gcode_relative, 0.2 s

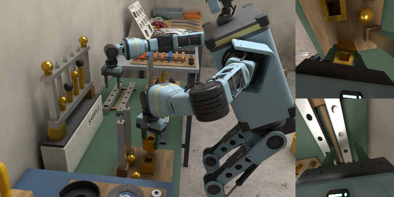R 680 -165 73, 0 -1 -100, 100 1 0, 58. L 388 341 53, 1 0 -100, 92 -39 1, 48. Base. Camera 264 1279 718, 13 -89 -44, -99 -15 0

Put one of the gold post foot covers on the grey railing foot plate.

T2 G91 G1 X-0.5 Y-22.5 Z24.9 A0.4 B0.0 C-4.6 S37.7
